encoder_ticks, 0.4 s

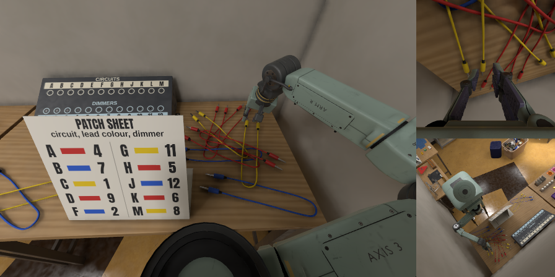R joints 84 105 -81 110 -82 70 -132, 730 -190 905, 41 5 -91, 28 94 18, 29. Torso joints 583. Base. Head -2 47. Camera 236 -3 1313, 68 -2 -73, -4 -100 0
3004,3243,1125,3303,1119,2848,543,29,583,0,0,2048,2025,2583

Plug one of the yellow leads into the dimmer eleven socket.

3016,3231,1117,3325,1080,2811,575,29,583,0,0,2048,2025,2582
